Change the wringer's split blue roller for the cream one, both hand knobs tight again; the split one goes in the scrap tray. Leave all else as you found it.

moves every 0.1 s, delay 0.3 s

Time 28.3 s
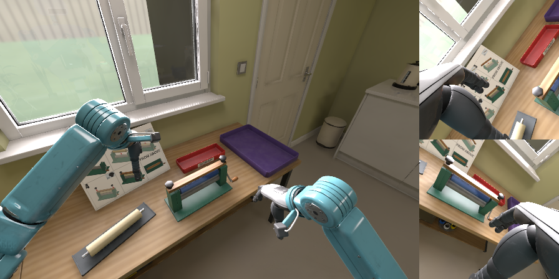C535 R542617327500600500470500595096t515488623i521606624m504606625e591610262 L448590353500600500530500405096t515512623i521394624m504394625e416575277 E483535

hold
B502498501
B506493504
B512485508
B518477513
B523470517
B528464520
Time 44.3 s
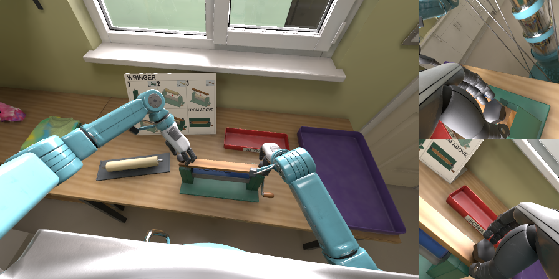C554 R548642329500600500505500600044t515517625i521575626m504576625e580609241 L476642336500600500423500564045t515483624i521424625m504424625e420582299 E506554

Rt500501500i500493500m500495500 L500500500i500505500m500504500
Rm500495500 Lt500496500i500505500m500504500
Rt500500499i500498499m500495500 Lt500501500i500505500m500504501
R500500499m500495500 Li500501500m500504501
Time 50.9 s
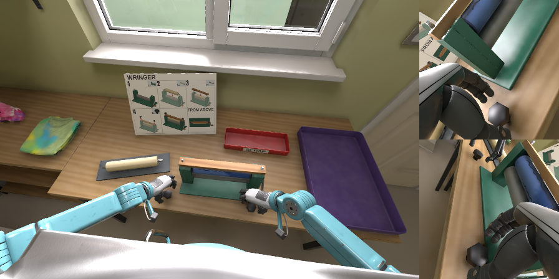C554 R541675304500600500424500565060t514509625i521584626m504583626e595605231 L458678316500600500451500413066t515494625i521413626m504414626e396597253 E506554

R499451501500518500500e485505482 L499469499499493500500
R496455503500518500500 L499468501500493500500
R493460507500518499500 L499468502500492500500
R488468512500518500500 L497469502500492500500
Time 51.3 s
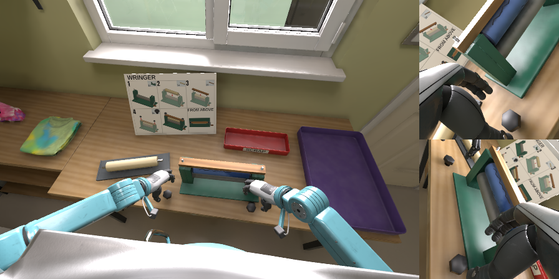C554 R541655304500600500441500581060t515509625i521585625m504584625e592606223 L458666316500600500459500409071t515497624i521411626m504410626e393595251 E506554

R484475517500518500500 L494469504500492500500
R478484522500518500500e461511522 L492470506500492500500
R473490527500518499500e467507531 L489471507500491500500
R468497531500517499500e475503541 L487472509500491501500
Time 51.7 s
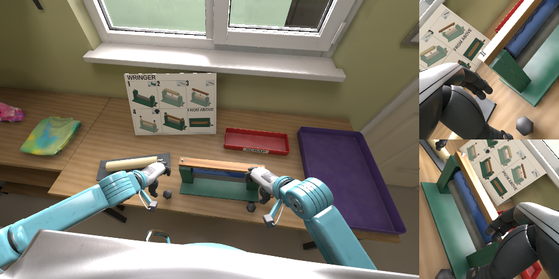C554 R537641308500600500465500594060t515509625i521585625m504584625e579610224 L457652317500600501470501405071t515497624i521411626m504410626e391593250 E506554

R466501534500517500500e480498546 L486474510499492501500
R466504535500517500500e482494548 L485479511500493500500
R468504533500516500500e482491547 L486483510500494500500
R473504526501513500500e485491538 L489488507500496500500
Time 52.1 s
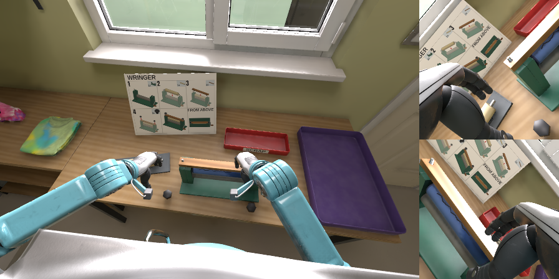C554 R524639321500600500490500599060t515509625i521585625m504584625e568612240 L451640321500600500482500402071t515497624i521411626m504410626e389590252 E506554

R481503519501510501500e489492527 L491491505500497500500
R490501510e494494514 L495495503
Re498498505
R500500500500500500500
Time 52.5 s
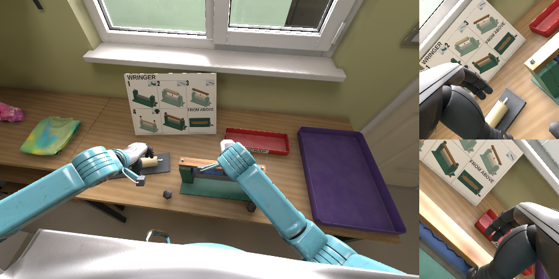C554 R513641332501600500510500600060t515509625i521585625m504584625e561608256 L446635324500600500489500401071t515497624i521411626m504410626e386587253 E506554

hold
hold
R500507500t500504500i500495500m501495500
R500515500
R501520499i500495500m500495500
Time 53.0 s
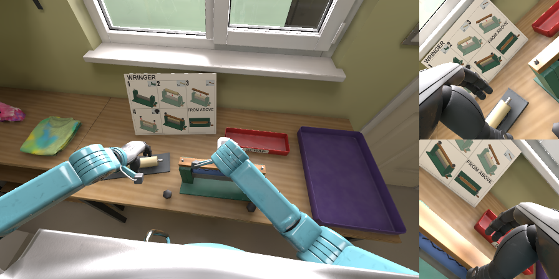C554 R512641333500600500511500599060t515509625i521585625m504584625e560607257 L446634324500600500489500401071t515497624i521411626m504410626e386587254 E506554

R501519499t500504500i500495500m500495500
R500515500i500495500m500495500
R499509500t499504500i500495500m500495500
R500505500t499504500i500495500m500495500
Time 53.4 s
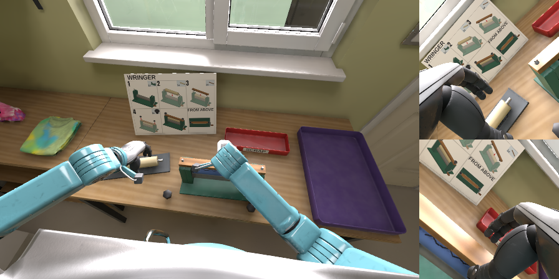C554 R512647333500600500511500599052t516513625i521580625m504579626e561608256 L446634324500600500489500401071t515497624i521411626m504410626e386587254 E506554

R500501500t500504500i500495500m500495500
Rt500505500i500495500m500495500
Rt500505500i500494500m500495500
Rt500505500i500494500m500495500
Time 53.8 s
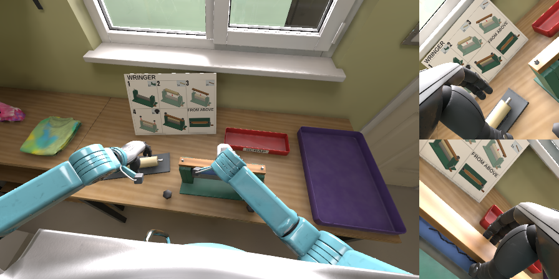C554 R512651333500600500511500599041t515517625i521574626m504573625e560608255 L446634324500600500489500401071t515497624i521411626m504410626e386587254 E506554

Rt500505500i500494500m500495500
Rt500503500i500494500m500495500
Rt500505499i500497499m500498499
Rt501514497i500493498m500497498
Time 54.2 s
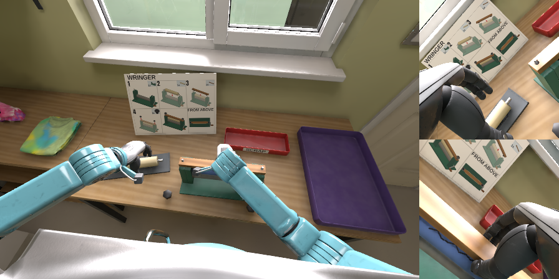C554 R512650333500600500511500599031t515522625i521567626m504567626e560608255 L446634324500600500489500401071t515497624i521411626m504410626e386587254 E506554

R500499500t502522494i499489496m500495497
R500490500t502523493i499487495m500493497
R500479500t502523493i499485495m500492497
R500470500t502522494
R500467501 L502500500
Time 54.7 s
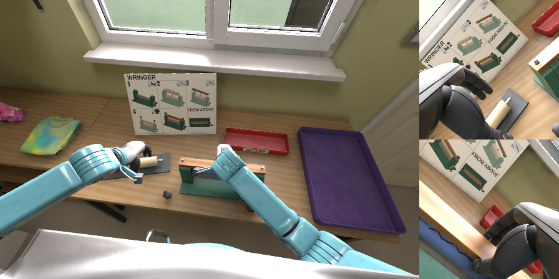C554 R512650333500600500511500599027t515524625i521566626m504566625e560608255 L446634324500600500489500401071t515497624i521411626m504410626e386587254 E506554

R505466502e503496510 L513500502
R512469503e510495512 L526500503
R530480507e529493512 L539500504
R545491511e544491510 L546500506
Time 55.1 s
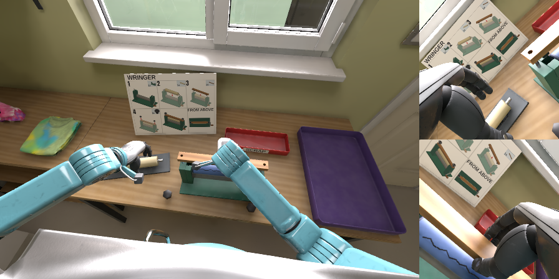C554 R512638333500600500511500599027t515524624i521565625m504566625e561607258 L447634324500600500489500401071t515497624i521411626m504410626e388588254 E506554

R554498513e547491504 L550500506
R555501513e541493498 L550501506
R554501513e537493494 L550500506
R554501512e535491493 L549500506
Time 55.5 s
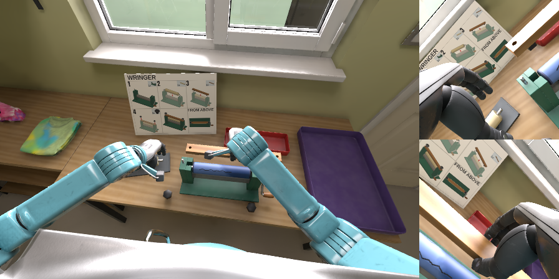C554 R526631336500600500511500599027t515524624i521565625m504566625e575604262 L463635327500600500489500401071t515497624i521411626m504410626e403599261 E506554

R555501513 L550500506
R555501513 L550501506
R553501513 L550501505e544502516
R550500512 L548503505
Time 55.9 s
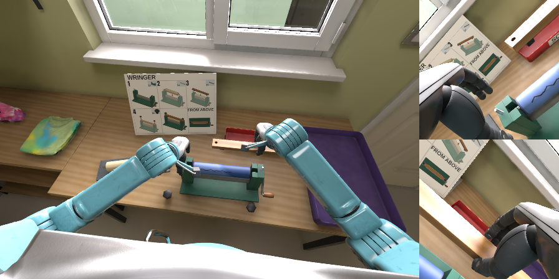C554 R549631341500600500511500599027t515524624i521565625m504566625e590600259 L484635329500600500489500401071t515497624i521411626m504410626e423605269 E506554

R542500509 L542513505
R531500507 L534522504
R516500504 L521526502
L509523501
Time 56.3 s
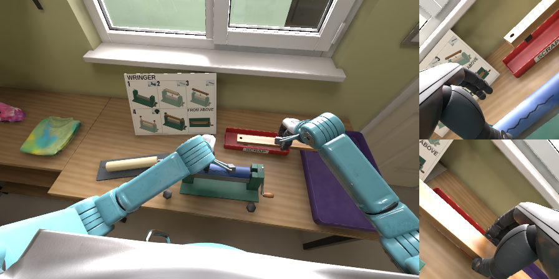C554 R571632347500600500511500599027t515524624i521565625m504566625e600596257 L504636332500600500489500401071t515497624i521411626m504410626e440606274 E506554

L501515500
hold
R500500499
hold
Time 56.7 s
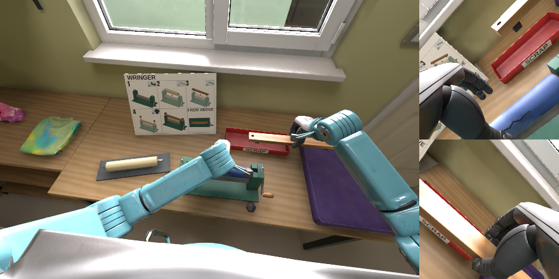C554 R577632348500600500511500599027t515524624i521565625m504566625e602594257 L512646332500600500489500401071t515497624i521411626m504410626e445606273 E506554

L500500500
L500506500t500495500i500503500m500505500
Rt501522494 L500516500
L500524500t500495500m500505500
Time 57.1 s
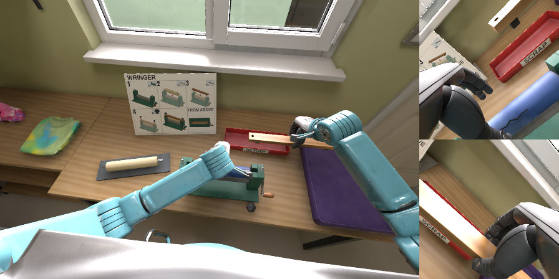C554 R577632348500600500511500599027t515524624i521565625m504566625e602595257 L512646332500600500489500401071t515497624i521411626m504410626e445606273 E506554

L500528500t500495500i500503500m500505500
L500525500t500496500m500505500
L500517499t500496500m500505500e501500500
L500509500t500496500i500503500m500505500e500499502
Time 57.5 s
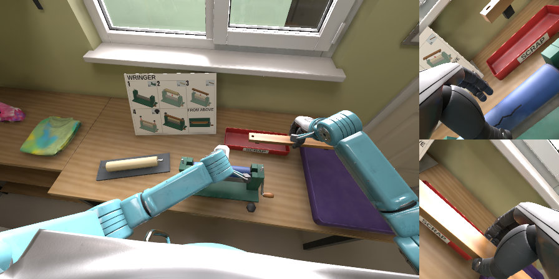C554 R577632348500600500511500599027t515524624i521565625m504566625e602595257 L512655333500600500489500401062t515491624i521414626m504416626e445607271 E506554

L500504500t500496500m500506500
Lt500496500i500503500m500506500
Lt500496500i500504500m500506500
Lt500496500i500504500m500506500
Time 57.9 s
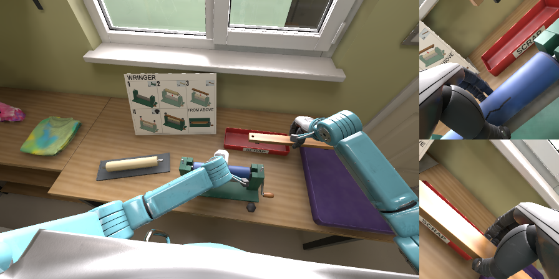C554 R577632348500600500511500599027t515524624i521565625m504566625e602595257 L512660332500600500489500401052t515487624i521417626m504422626e445607271 E506554

Lt500496500i500505500m500506500
Lt500496500i500506499m500500499
Lt500501500i500506499m500500499
Li500506500
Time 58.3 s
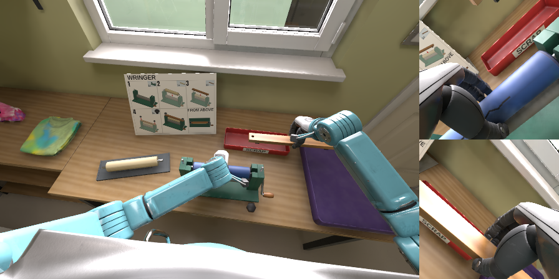C554 R577632348500600500511500599027t515524624i521565625m504566625e602595257 L512660332500600500489500401043t515483624i521422626m504428626e445607271 E506554

Li500504500
Lt500496500i500501500
Lt501487498i500506499m500504499
L500498500t501479496i500510497m500507498
L500496500t501479495i499513497m500508498
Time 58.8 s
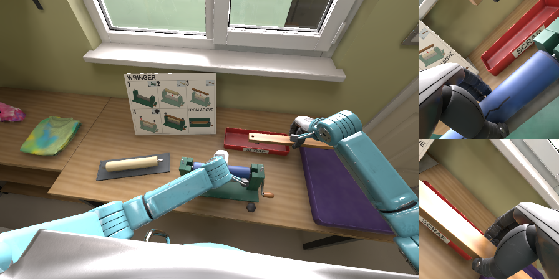C554 R577632348500600500511500599027t515524624i521565625m504566625e602595257 L512660332500600500489500401041t515483625i521427625m504427625e445607271 E506554

L500492501t501479495i499514496m501510497
L501487500i499514497
L501483500
L501477500
L500472500
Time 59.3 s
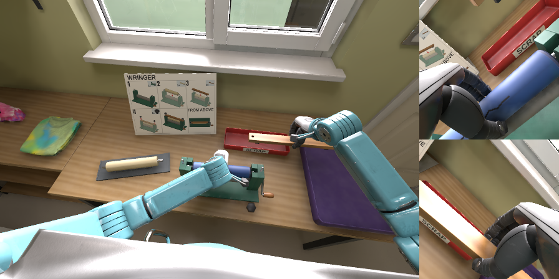C554 R577632348500600500511500599027t515524624i521565625m504566625e602595257 L512659332500600500489500401037t515480624i521428625m504428625e445607271 E506554

L500469500
L500469500
L500470500
L500474500
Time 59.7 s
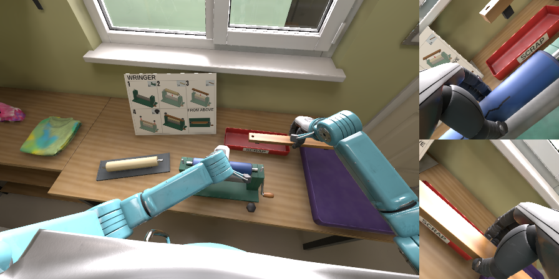C554 R577632348500600500511500599027t515524624i521565625m504566625e602595257 L512649332500600500489500401037t515480624i521429625m504428625e445606272 E506554

L500477500e502496508
L500483500e501497508
hold
hold
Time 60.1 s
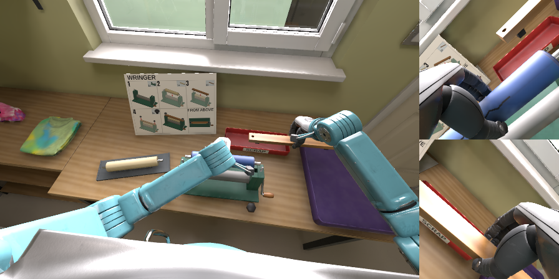C554 R577632348500600500511500599027t515524624i521565625m504566625e602595257 L512638332500600500489500401037t515480624i521429625m504428625e445605275 E506554

hold
hold
B502498496
B508489486
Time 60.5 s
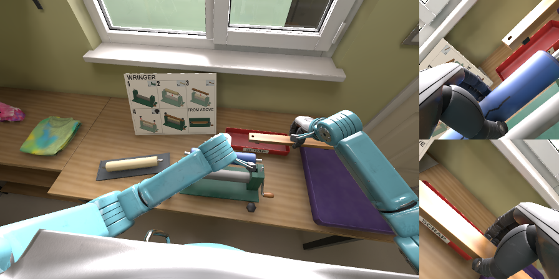C554 R577632348500600500511500599027t515524624i521565625m504566625e602594257 L512635332500600500489500401037t515480624i521429625m504428625e445605276 E506554

B516478472
B523467459
B529458449
L502498500 B532452442
B533450440
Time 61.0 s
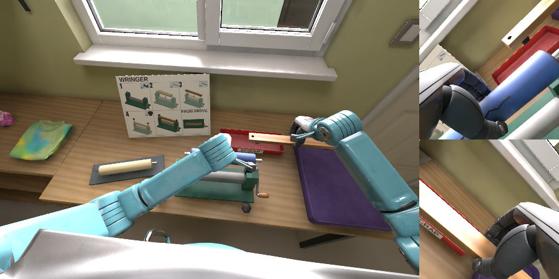C554 R577631348501600500511500599027t515524624i521565625m504566625e606595257 L512635332501600500489500401037t515480624i521429625m504428625e449605278 E506554

B532452441
B529457447
B524465456
B517475468
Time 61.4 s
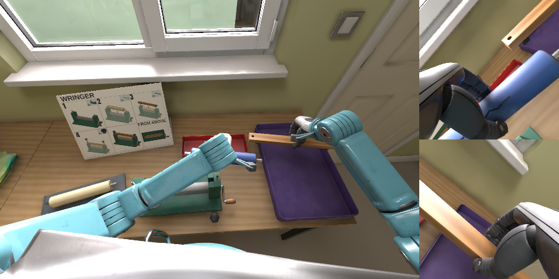C554 R577632348500600500511500599027t515524624i521565625m504566625e605594256 L512635332500600500489500401037t515480624i521429625m504428625e449605278 E506554

B510486482
hold
hold
hold
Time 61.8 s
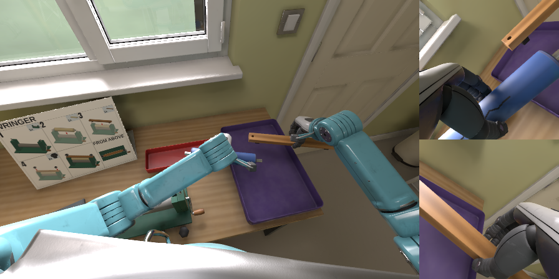C554 R576632348500600500511500599027t515524624i521565625m504566625e602594257 L512635332500600500489500401037t515480624i521429625m504428625e445605276 E506554

hold
hold
hold
hold
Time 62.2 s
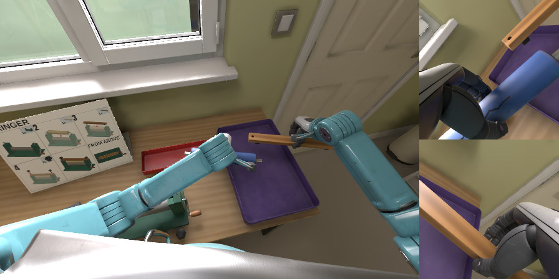C554 R577632348500600500511500599027t515524624i521565625m504566625e602594257 L512635332500600500489500401037t515480624i521429625m504428625e446605276 E506554

L489503505500498500500
L478509512500496500500
L467515517500494500500
L462517520500493500500
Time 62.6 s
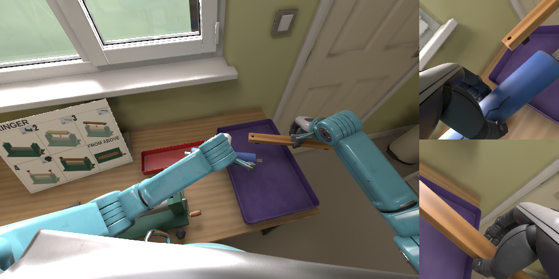C554 R577632348500600500511500599027t515524624i521565625m504566625e602594257 L512635332500600500489500401037t515480624i521429625m504428625e445605276 E506554

L460518522500492500500
L460518522500492500500
L459519522500493500500e478497501
L459518522501493500500e479496502
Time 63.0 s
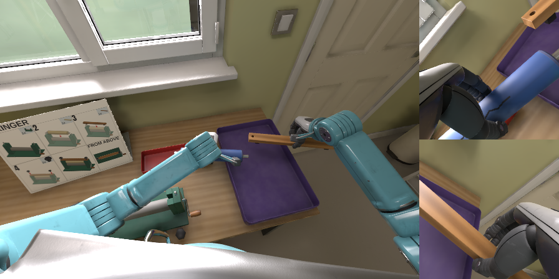C554 R577632348500600500511500599027t515524624i521565625m504566625e602594257 L498642340500600500498500400037t515480624i521429625m505428625e436605275 E506554

L459518522501492500500e482496502
L460518521500492500500
L460518521500493500500
L462516520500493500500t502479495i500513497m499508498
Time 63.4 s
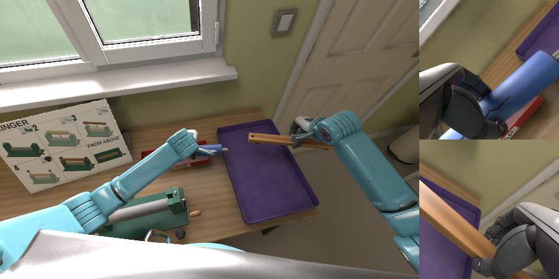C554 R577632348500600500511500599027t515524624i521565625m504566625e602594257 L481650349500600500509500400037t515480624i521429625m505428625e428604275 E506554

L470513516500494500500
L478508512501496500500
L489504506501498500500
hold
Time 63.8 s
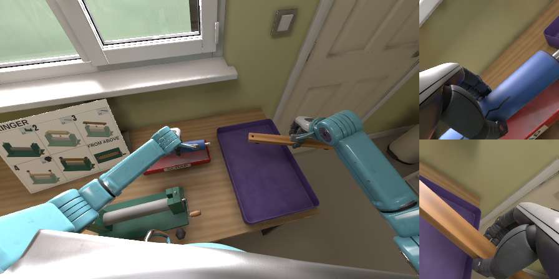C554 R577632348500600500511500599027t515524624i521565625m504566625e602594257 L465658357500600499519499402037t515480624i521429625m504428625e424602276 E506554

hold
L500498499
hold
L500506500500500501500
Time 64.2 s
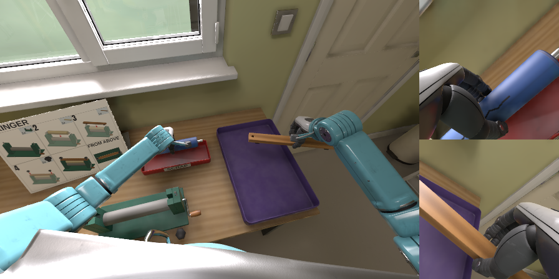C554 R577632348500600500511500599027t515524624i521565625m504566625e602594257 L461660360500600500522500402037t516480624i521429625m503428625e424602276 E506554

L501518501500501502500
L502531501
L501540500
L501539499500500500500
L500531500
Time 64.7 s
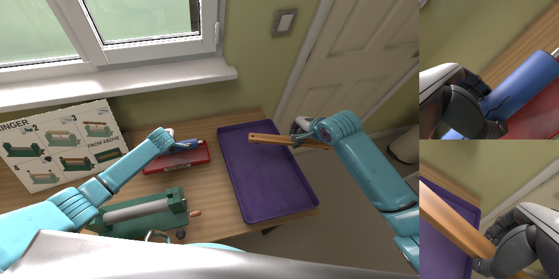C554 R577632348500600500511500599027t515524624i521565625m504566625e602594257 L461666360499600500521500402037t516480624i521429625m503428625e427603277 E506554

L500519500
L500508499
hold
hold
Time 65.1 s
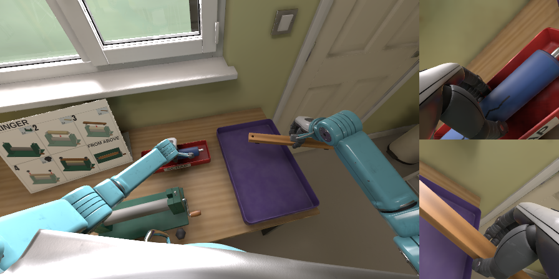C554 R577632348500600500511500599027t515524624i521565625m504566625e602594257 L461681360499600500521500402037t516480624i521429625m503428625e433603278 E506554

hold
L500499501t500489498i500506499m500504499
Lt501500500i500501500m500501500
Lt500501500i500499500m500499500
Lt500501500i500498500m500498500
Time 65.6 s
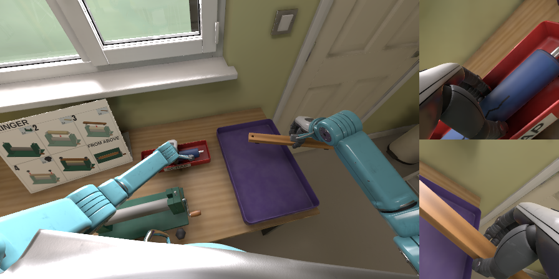C554 R577632348500600500511500599027t515524624i521565625m504566625e602594257 L461682360499600500521500402037t516480624i521429625m503428625e434603278 E506554

Lt500501500i500497500m500497500
L500498499t500502500i500497500m500497500
L499494499t500508500i500492500m500490500
L499489499t499513500i500487500m501485500
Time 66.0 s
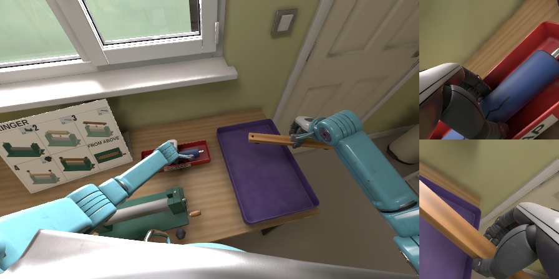C554 R577632348500600500511500599027t515524624i521565625m504566625e602594257 L461682360499600500521500402041t516483625i521427625m503427626e434603278 E506554

L500481500t499512500i500487500m501485500e488498499
L500474500t500507500m501487499
L500472500m500495499
L500472499m500500499
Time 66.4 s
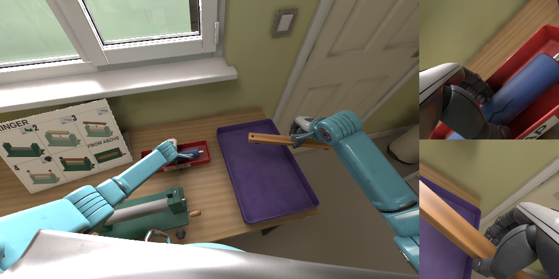C554 R577632348500600500511500599027t515524624i521565625m504566625e602594257 L461679360499600500521500402060t515492625i521416626m504417626e431603278 E506554

L500466500m500502500
L500460500
L500458500
L500461500
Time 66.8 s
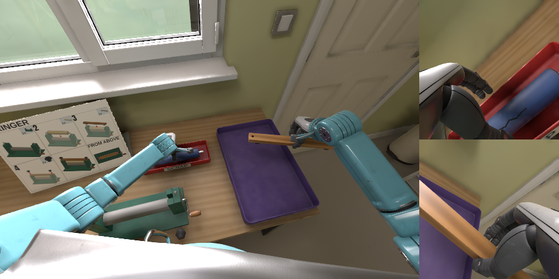C554 R577632348500600500511500599027t515524624i521565625m504566625e602595257 L461667360499600500521500402072t516496625i521411625m504409625e425602277 E506554

L500469500e492494507
L500477501
L500488500
L500496500
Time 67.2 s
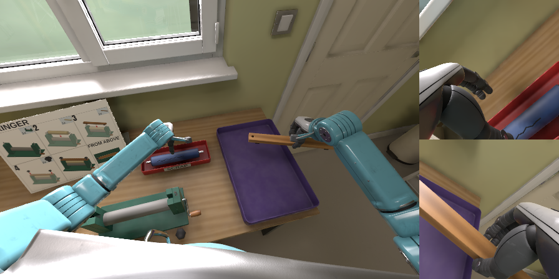C554 R577632348500600500511500599027t515524624i521565625m504566625e602595257 L461650360499600500521500402071t516496625i521411625m504410625e421601278 E506554

hold
hold
L500500500 B498503504
B491511513
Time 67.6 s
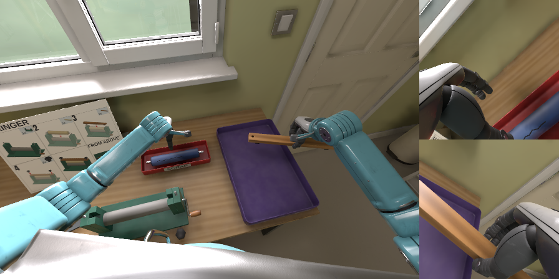C554 R577632348500600500511500599027t515524624i521565625m504566625e602595257 L461646360499600500521500402071t516496625i521411625m504410625e421600279 E506554

B483521527
B474531540
B467539551
B463544557
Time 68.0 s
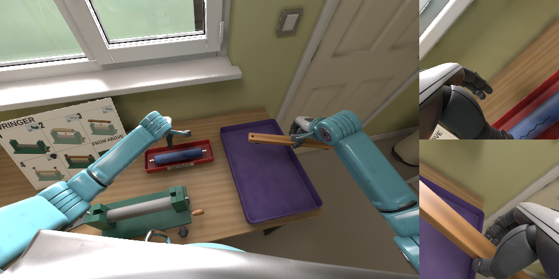C554 R576632348500600500511500599027t515524624i521565625m504566625e601594257 L461646360498600500521500402071t516496625i521411625m504410625e419600278 E506554

B462545559
B463544557
B467540552
B473533544
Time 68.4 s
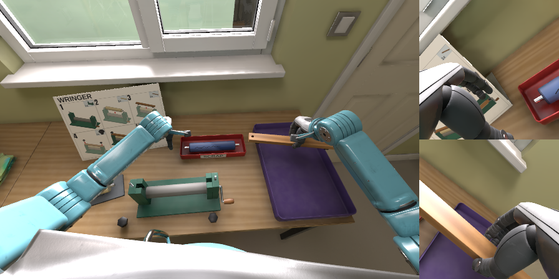C554 R577632348500600500511500599027t515524624i521565625m504566625e602594257 L461646360499600500521500402071t516496625i521411625m504410625e421600279 E506554

B480524532
B489513518
hold
hold
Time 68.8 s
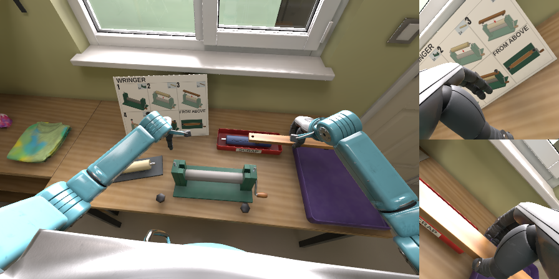C554 R577632348501600500511500599027t515524624i521565625m504566625e603595258 L462646360499600500521500402071t516496625i521411625m504410625e421600279 E506554

hold
hold
hold
hold
